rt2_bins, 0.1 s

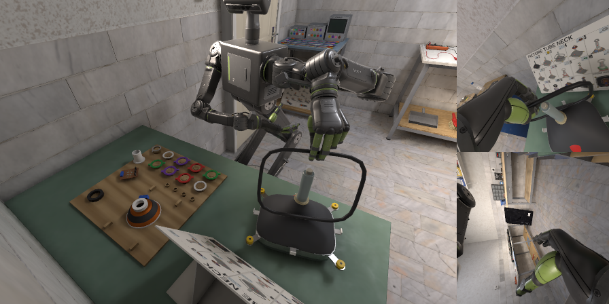R 14 256 173, -94 11 34, -12 80 -59, 96, tips 15 -12 123, 21 106 124, 4 106 125, -13 107 122, -28 104 102. L 337 577 308, 13 13 -98, -66 -73 -18, 0, tips 15 -42 123, 23 -51 125, 6 -51 124, -10 -43 56, -22 -41 51. Base. Camera 753 774 650, -47 -63 -62, -79 62 -3

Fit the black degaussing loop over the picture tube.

0 128 128 128 128 128 128 0 128 128 128 128 128 128 128 128 128 128 128 128 128 128 128 116 119 121 128 128 128 255 128 128 128 128 128 128 128 128 128 128 128 128 128 128 128 128 128 128
